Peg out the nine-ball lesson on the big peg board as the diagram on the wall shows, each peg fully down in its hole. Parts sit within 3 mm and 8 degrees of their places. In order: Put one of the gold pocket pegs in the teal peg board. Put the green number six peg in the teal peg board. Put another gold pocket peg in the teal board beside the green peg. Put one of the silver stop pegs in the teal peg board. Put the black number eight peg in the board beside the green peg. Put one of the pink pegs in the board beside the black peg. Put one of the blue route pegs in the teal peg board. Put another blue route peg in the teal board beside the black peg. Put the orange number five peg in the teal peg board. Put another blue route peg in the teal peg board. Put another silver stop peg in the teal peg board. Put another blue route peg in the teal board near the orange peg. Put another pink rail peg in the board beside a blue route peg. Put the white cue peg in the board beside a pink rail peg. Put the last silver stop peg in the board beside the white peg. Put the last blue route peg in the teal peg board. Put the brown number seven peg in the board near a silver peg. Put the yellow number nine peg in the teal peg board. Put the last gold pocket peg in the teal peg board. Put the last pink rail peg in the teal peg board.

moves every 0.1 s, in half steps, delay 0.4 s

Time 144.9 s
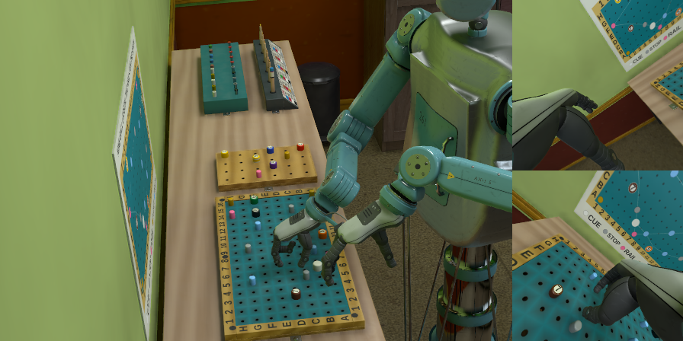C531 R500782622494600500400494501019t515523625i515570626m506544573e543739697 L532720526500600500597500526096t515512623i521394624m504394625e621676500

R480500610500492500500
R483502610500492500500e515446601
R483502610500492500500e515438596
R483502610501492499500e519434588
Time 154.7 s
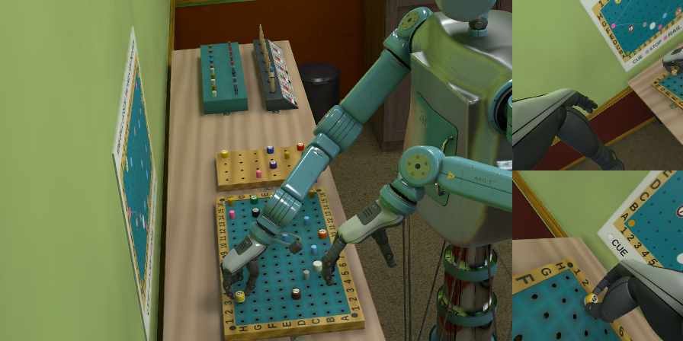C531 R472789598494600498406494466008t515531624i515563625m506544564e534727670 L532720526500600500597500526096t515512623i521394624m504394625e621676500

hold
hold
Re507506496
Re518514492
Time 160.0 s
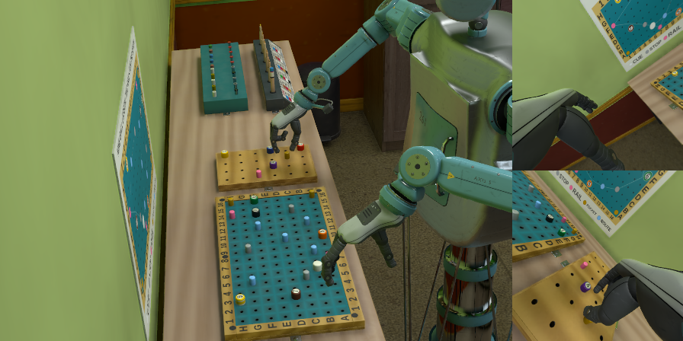C531 R502784757494600498403494475017t515525624i515569625m506543574e585696765 L532720526500600500597500526096t515512623i521394624m504394625e621677500

hold
hold
hold
Re517528491
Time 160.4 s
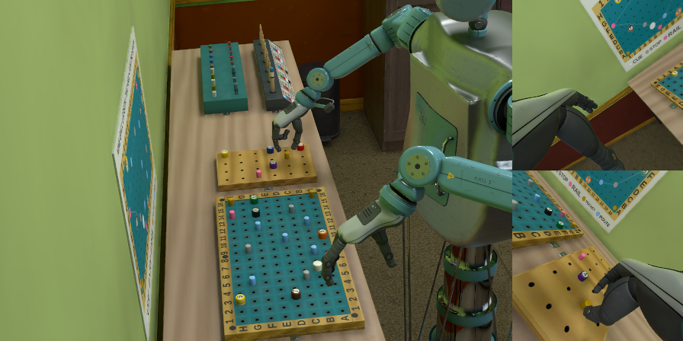C531 R502786760494600498404494474017t515525624i515569625m506543574e586699764 L532720526500600500597500526096t515512623i521394624m504394625e621676500

Re530556479
Re536574468
Re530578459
Re522580452
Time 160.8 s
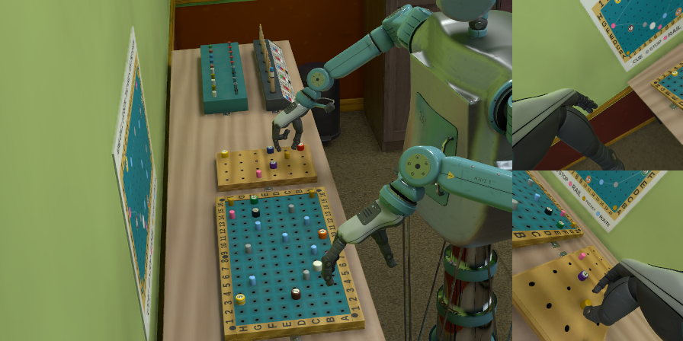C531 R502786760494600498404494474017t515525624i515569625m506543574e588701764 L532720526500600500597500526096t515512623i521394624m504394625e621677500

Re514578447
Re502576442
Re493574437
Re483570433
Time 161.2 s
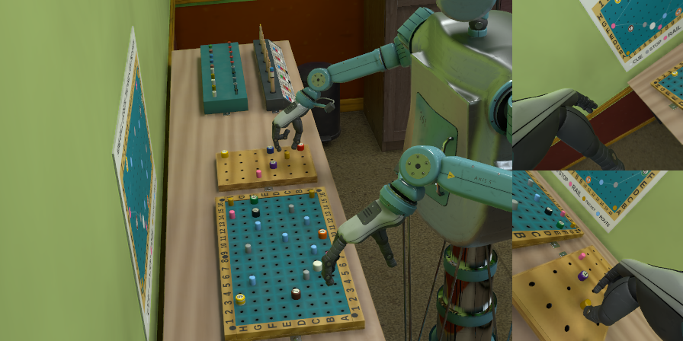C531 R502786761494600498404494474017t515525624i515569625m506543574e594717755 L532719526500600500597500526096t515512623i521394624m504394625e621677500

Re479556440
hold
hold
hold
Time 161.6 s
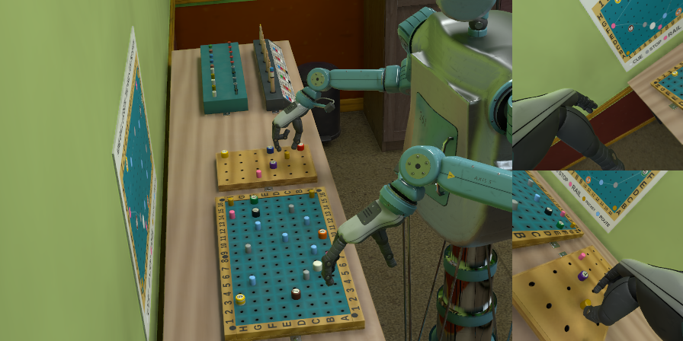C531 R502786761494600498404494474017t515525624i515569625m506543574e593733742 L532720526500600500597500526096t515512623i521394624m504394625e621677500

hold
R500502500500498500500t501500500
R500514500500488500500t501505500i500495500
R500524500500476500500
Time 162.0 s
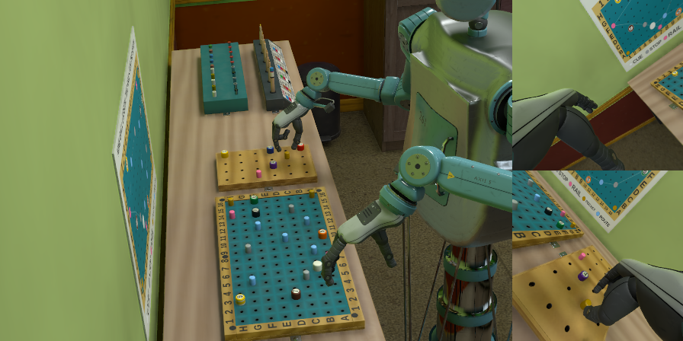C531 R502786760494600498404494474017t515525624i515569625m506543574e591736738 L532719526500600500597500526096t515512623i521394624m504394625e621676500

R499524501500476500500i500495500
R499516501499482501500t500504500i500495500
R500508500500490500500t499504500i500495500
R501504499500496500500i500494500
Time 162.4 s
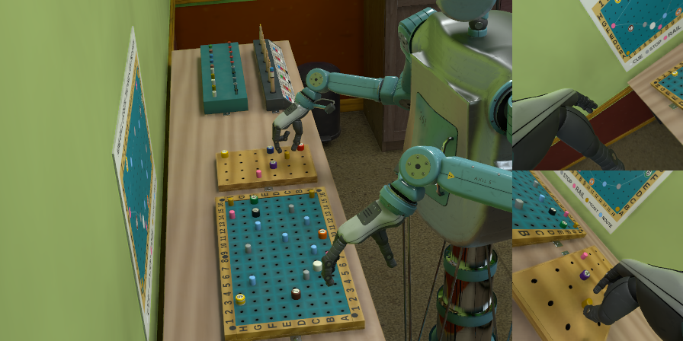C531 R503789760495600498406494466012t516528624i515566626m507543574e589735740 L532720526500600500597500526096t515512623i521394624m504394625e621676500

Rt500504500i501494500
R500498500t500501500i500498500
R500488500t501504498i501496498m500500499
R500476500t501508497i501493497m500500497
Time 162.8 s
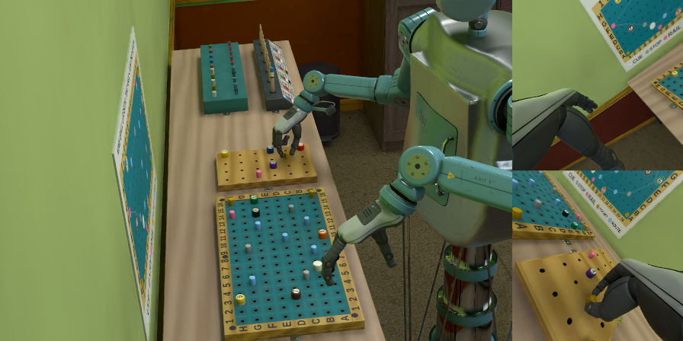C531 R502791761495600497410494458005t515532624i515560626m506543574e586735741 L532720526500600500597500526096t515512623i521394624m504394625e621676500

R501464496
R502458486i501493498m500500497
R506462464m500500497
R511472439m500500497e530514482
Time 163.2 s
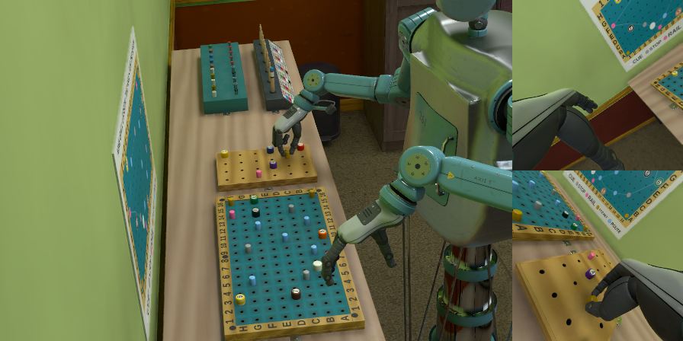C531 R502788760494600497410494458003t515533624i516558625m507543573e587734741 L532720526500600500597500526096t515512623i521394624m504394625e621676500

R514486412m500500497e536522468
R516496395e538524462
R517500388t501507499m500500497e537524458
R519500389e534524455
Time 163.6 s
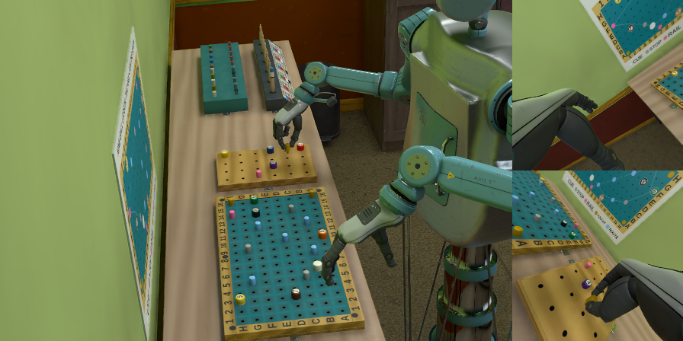C531 R504781753494600497410494458003t515533624i516558625m507544569e592735740 L532720526500600500597500526096t515512623i521394624m504394625e621677500

R517500388e528524452
R517500388m500501498e522524450
R517500388e521522445
R517500388e518522443
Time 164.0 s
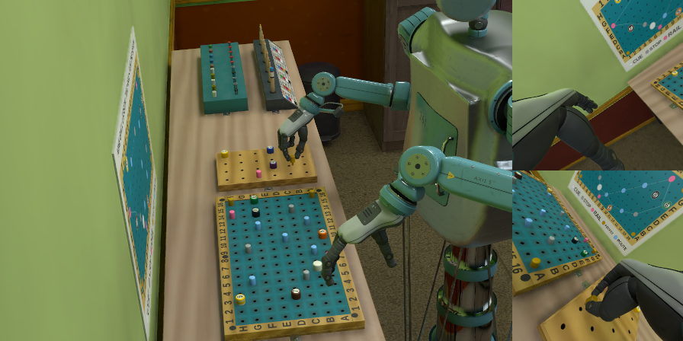C531 R507780731494600498409494458003t515533624i516558625m507544566e600740731 L532720526500600500597500526096t515512623i521394624m504394625e621676500

R517500388e515514454
R517500388e512508470
R517500388e505504486
R520502387e497504494
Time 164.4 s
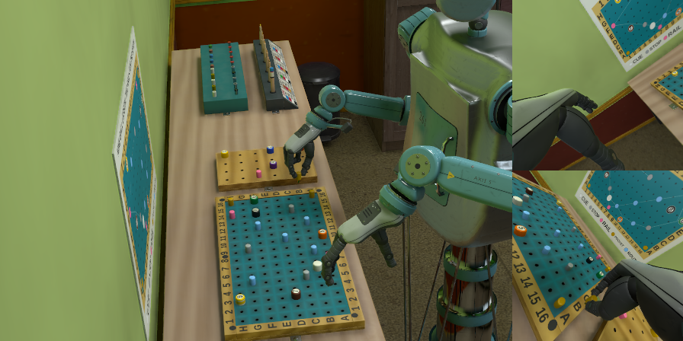C531 R510780707494600497409494458003t515533624i516558625m507545564e604745720 L532719526500600500597500526096t515512623i521394624m504394625e621677500

R519500389e490506493
R517500388e482510481
R517500388e474512478
R519500386e465514479
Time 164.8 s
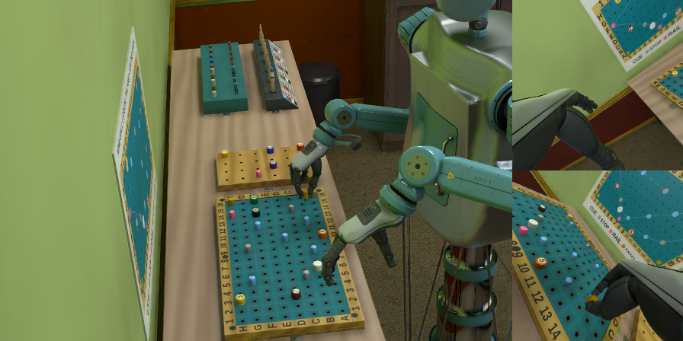C531 R514780683494600498409494458003t515533624i516558625m507545564e606746715 L532720526500600500597500526096t515512623i521394624m504394625e621677500

R519500389e455514478
R519500389e449514472
R519500389e442514465
R519500386e435512459
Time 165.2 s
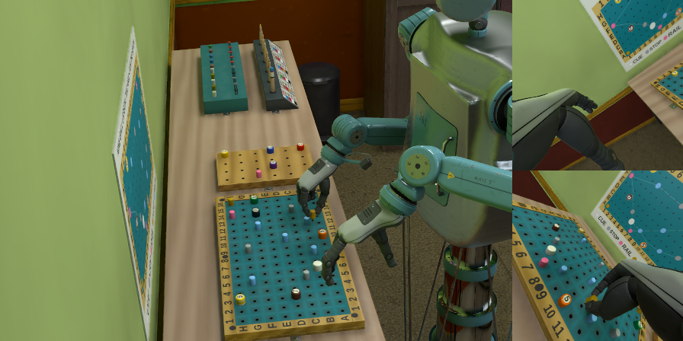C531 R518780659494600497409494458003t515533624i516558625m507545564e600749711 L532720526500600500597500526096t515512623i521394624m504394625e621677500

R519502386e430508452
R517500388e429502445
R519500389e430498437
R519500389e444494426
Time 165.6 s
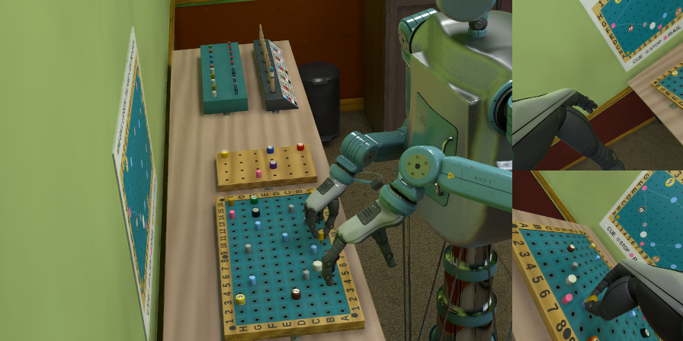C531 R521780635494600498409494458003t515533624i516558625m507545564e588752704 L532720526500600500597500526096t515512623i521394624m504394625e621677500

R519500389e468492411
R519500389e475486409
R516504403e465482426
R513512425e457480446
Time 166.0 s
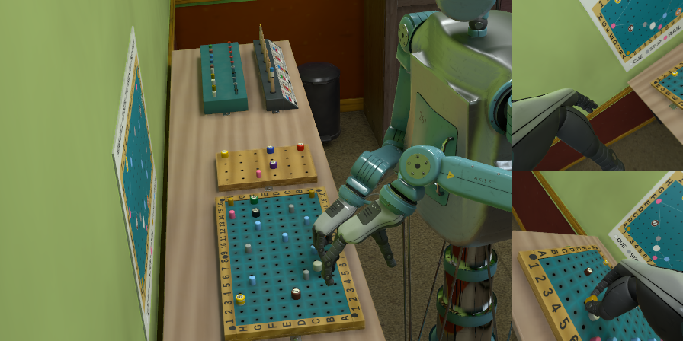C531 R525781612494600498409494458003t515533624i516558625m507545564e574751690 L532720526500600500597500526096t515512623i521394624m504394625e621677500

R508520450e462482467
R505522469e471486481
R502522483e479492494
R501520493e484496499
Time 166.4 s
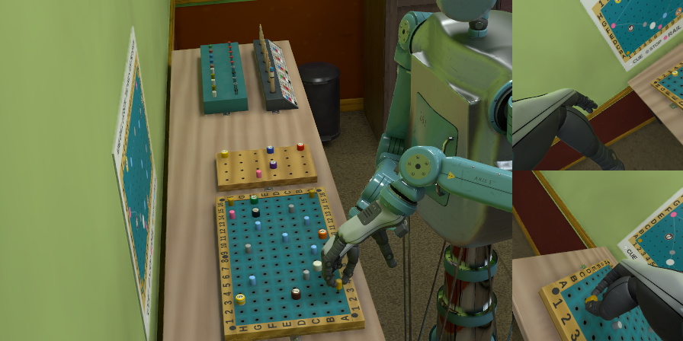C531 R528782591494600498409494458003t515533624i516558625m507545564e567748674 L532720526500600500597500526096t515512623i521394624m504394625e621677500

hold
hold
R500500500
hold
